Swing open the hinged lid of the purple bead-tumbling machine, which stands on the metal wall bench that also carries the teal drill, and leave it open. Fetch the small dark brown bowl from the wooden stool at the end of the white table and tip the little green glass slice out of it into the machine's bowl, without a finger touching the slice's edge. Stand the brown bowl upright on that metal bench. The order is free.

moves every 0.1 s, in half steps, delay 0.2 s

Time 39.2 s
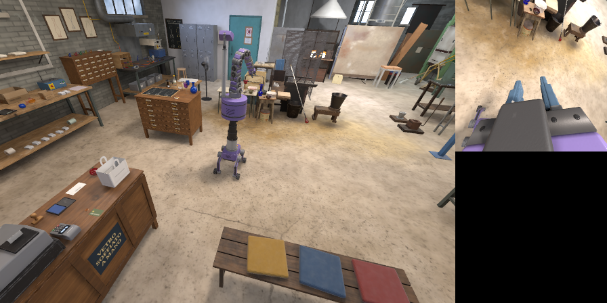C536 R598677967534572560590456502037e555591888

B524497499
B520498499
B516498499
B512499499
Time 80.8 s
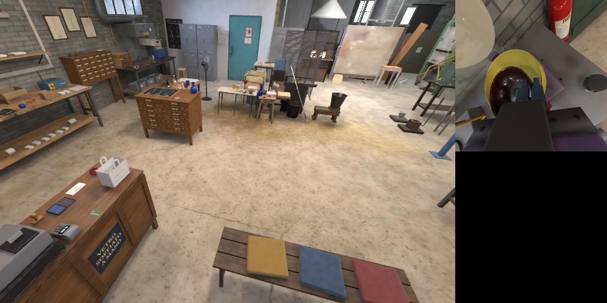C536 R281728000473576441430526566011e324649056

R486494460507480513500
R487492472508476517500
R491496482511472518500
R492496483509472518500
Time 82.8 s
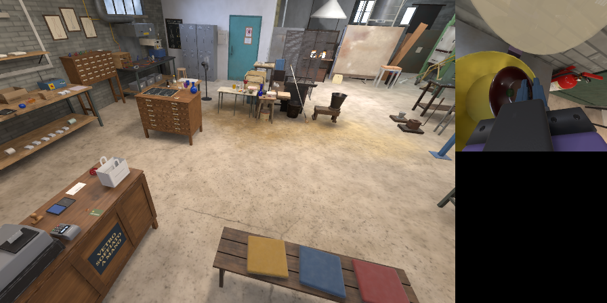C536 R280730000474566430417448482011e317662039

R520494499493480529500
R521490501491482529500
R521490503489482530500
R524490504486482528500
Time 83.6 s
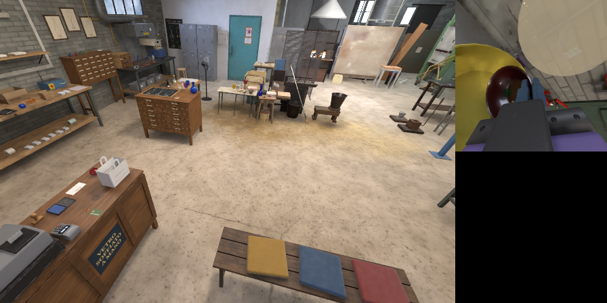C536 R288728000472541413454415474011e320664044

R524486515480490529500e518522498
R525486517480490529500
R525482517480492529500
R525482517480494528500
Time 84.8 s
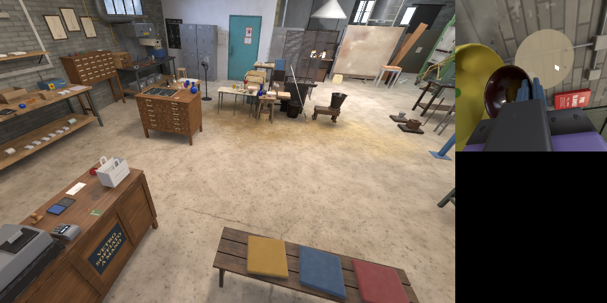C536 R299722000474500403500400500010e333674043

R493478496519498475500
R495476497520498472500
R496478499520498472500
R500476500522500472500
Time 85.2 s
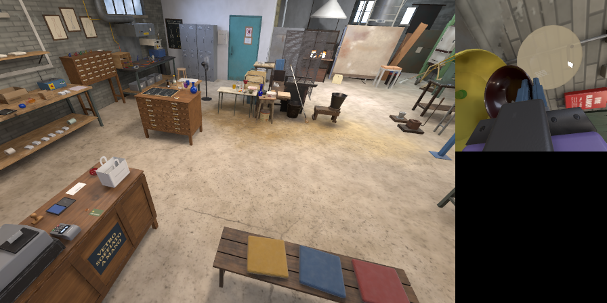C536 R298720000476515404485402488010e330668046

R503478503521502470500
R512480507520504471500
R520478507520504471500
R527480510519506469500
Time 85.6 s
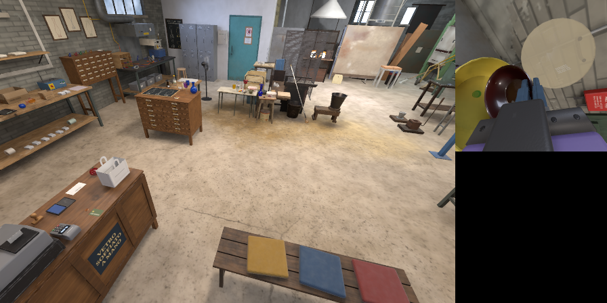C536 R299716000481535408464411473010e323658052

R532482513518508471500
R540486513518510471500
R547490517518512471500
R550492521517514469500
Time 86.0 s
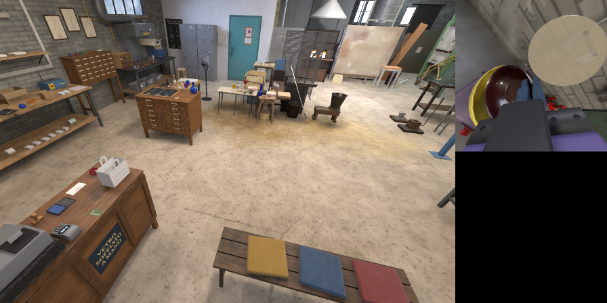C536 R305713000486552416444426463010e322652056

R555498524515514470500
R557502523514516472500
R560508526512518472500
R565510531511520470500
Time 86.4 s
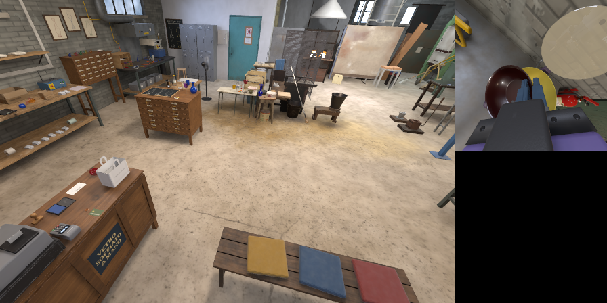C536 R317713000491565424425446462010e329647057

R568516535511522470500
R568518533509522471500
R565524531507522471500
R561532532505524472500
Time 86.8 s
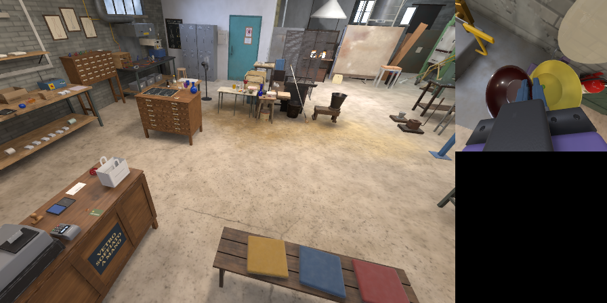C536 R330716000494573432410466471010e339644058

R558542535505524472500
R556548534504524472500
R551552531502524473500
R549560533502524473500
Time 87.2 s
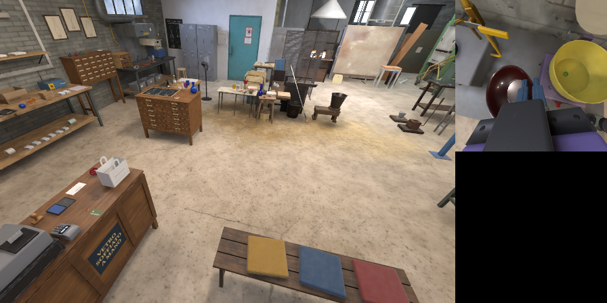C536 R344724000498576435402486488010e349644060

R544566530502526473500
R543570531502526473500
R538574530498524474500
R536576528498522476500
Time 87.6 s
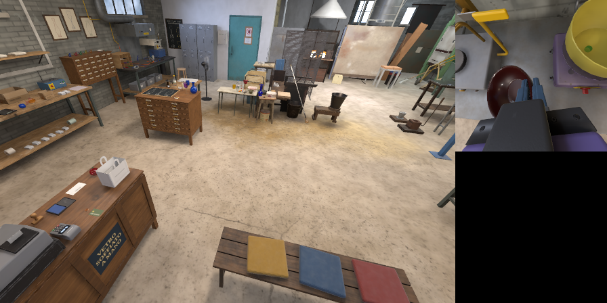C536 R355739000500577436400506507010e356649060

R529582526499520478500
R526582520497520478500
R519586520497518480500
R514586517496514483500e450576457
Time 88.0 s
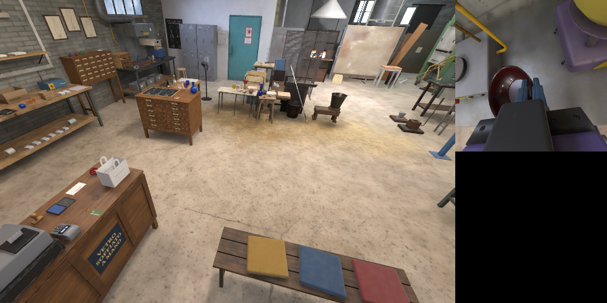C536 R362757000502575434406523524010e357657056

R509588512497510486500e442586457
R507584511497508488500e447590461
R506572509496506491500e457584469
R504564507496506493500e467578473
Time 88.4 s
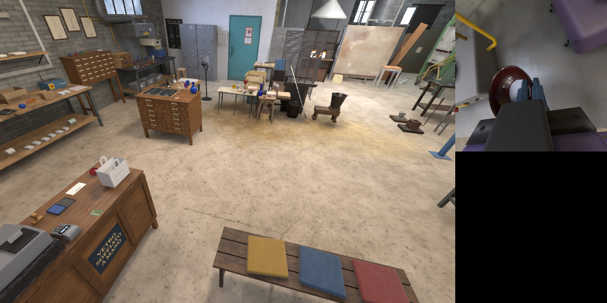C536 R366776000503574432412534533010e348673047

R499552504
R499546502
R498536500
R499530502500500498500
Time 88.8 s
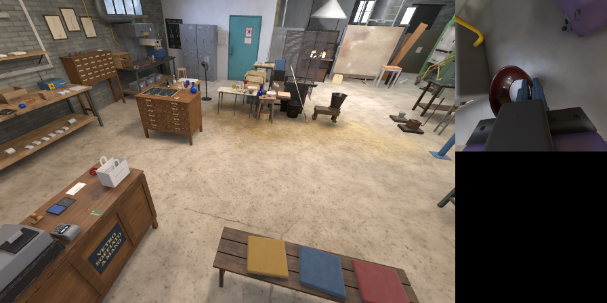C536 R366791000504572431415538536010e341690041

R499516504
hold
hold
hold
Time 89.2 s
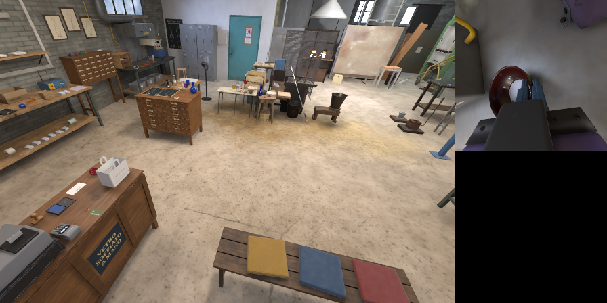C536 R366797000504572431415539536010e340697038

hold
R499500502
R499504502
R499508502
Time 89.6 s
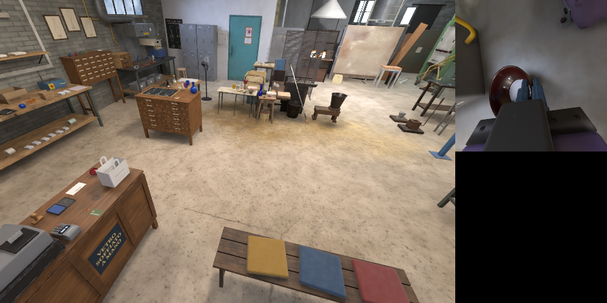C536 R366796000504572431415539536010e340697038

R499506502
R499494502
R500494500
hold
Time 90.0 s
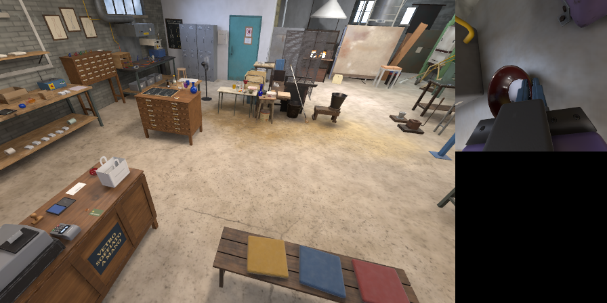C536 R366798000504572431415539536010e339699038

hold
hold
hold
R499496502500500500518
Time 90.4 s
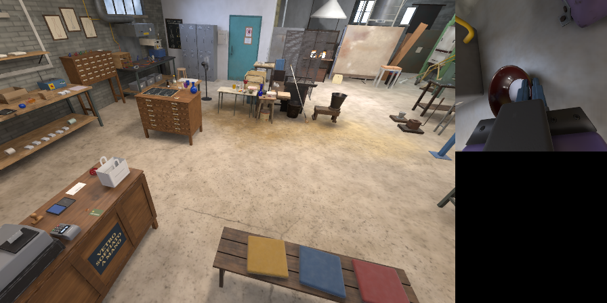C536 R366797000504572431415539536010e340698038

hold
hold
hold
hold
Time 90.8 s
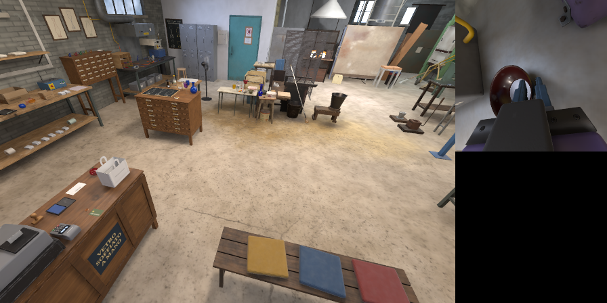C536 R366797000504573431415538536025e340698038

hold
R498490507
R496476516
R494460524
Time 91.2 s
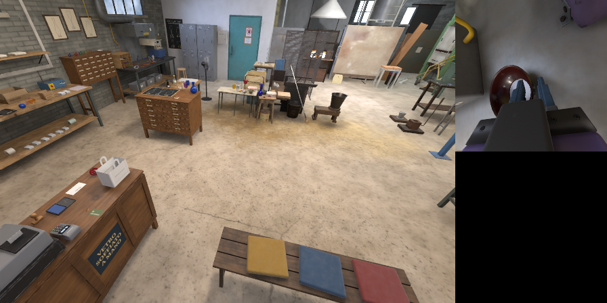C536 R366797000504572431415539536028e340698038

R493450531
R497442530500500500506
R499428523
R502418516500500500520
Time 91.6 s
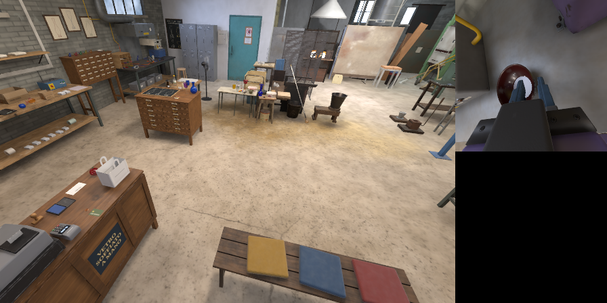C536 R365789000504572431415539536028e338691042

R502410510
R502406508500500500533
R501404506
R501408504500500498534
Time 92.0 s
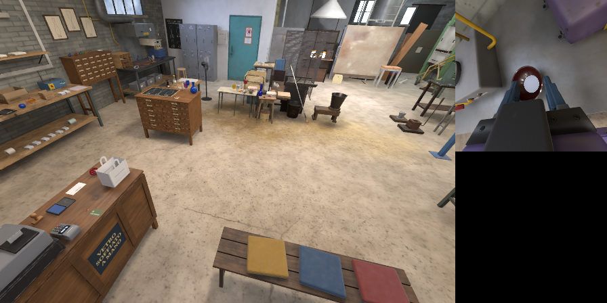C536 R366771000504572431415539536055e342674052

R501418504
R501438504
R501468504
R499492502
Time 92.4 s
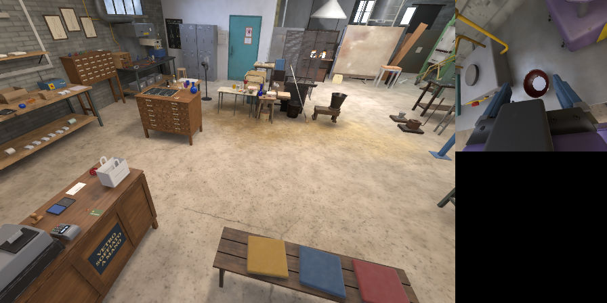C536 R366753000504572430415539536091e349658063

hold
hold
hold
hold
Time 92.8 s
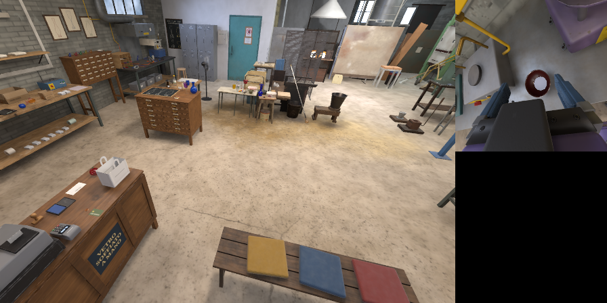C536 R366751000504572431415539536094e351655066

hold
hold
R497498503
hold
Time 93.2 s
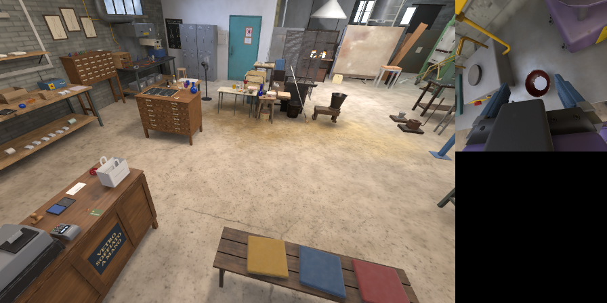C536 R366751000504572431415539536094e351655066

hold
hold
hold
hold
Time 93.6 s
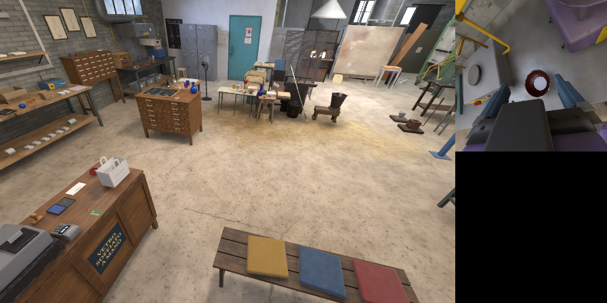C536 R366751000504572431415539536094e351655066

hold
hold
hold
hold
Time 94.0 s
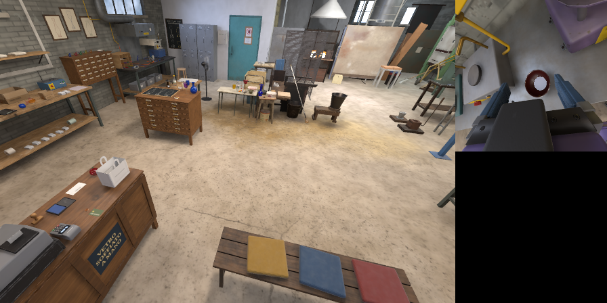C536 R366751000504572431415539536094e351655066

hold
hold
hold
hold
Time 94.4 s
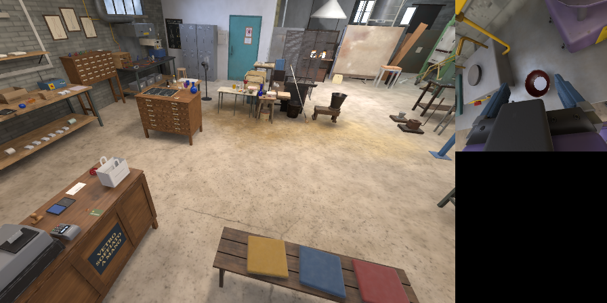C536 R366751000504572431415539536094e351655066

done
